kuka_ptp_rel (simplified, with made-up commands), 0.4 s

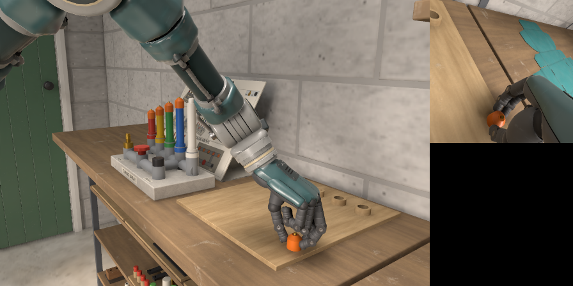R joints 52 143 -105 103 -112 50 -71, -78 -689 31, 0 0 -100, -64 -76 0, 19, tips 16 31 124, 24 65 125, 6 64 125, -10 40 63, -21 39 57. Torso joints 626. Base. Camera -563 -398 322, 93 -29 -23, -30 -95 0

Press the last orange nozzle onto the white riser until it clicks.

PTP_REL {A1 -2.71, A2 -0.34, A3 7.21, A4 2.72, A5 2.53, A6 4.22, A7 -0.52}
GRIP(3.9)
SET_middle({middle_x 0.1, middle_y -1.3, middle_z -0.1})
SET_ring({ring_x 0.2, ring_y -0.2, ring_z -4.1})
SET_little({little_x 0.9, little_y 1.1, little_z -2.2})
SET_torso({t1 -1.1})
